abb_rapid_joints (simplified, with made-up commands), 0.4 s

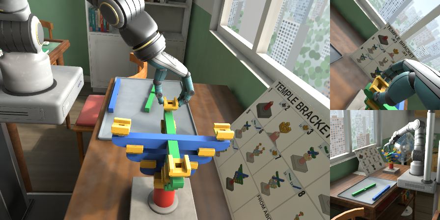R joints 83 19 51 106 11 30 -45, 467 -229 249, 1 -3 -100, 100 -2 1, 28, tips 13 19 104, 20 59 105, 5 59 105. Torso joints 588. Base. Camera 398 -684 493, 11 85 -51, 99 -7 10
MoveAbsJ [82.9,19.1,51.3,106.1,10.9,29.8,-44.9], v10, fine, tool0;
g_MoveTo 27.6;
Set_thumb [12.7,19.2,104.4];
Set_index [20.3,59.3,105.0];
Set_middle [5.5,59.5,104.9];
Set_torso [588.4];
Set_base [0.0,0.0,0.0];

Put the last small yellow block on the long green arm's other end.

MoveAbsJ [83.2,19.1,51.5,107.4,11.0,27.9,-45.7], v20, fine, tool0;
g_MoveTo 13.0;
Set_thumb [14.0,29.5,101.6];
Set_index [19.7,54.2,104.1];
Set_middle [5.0,54.8,104.1];
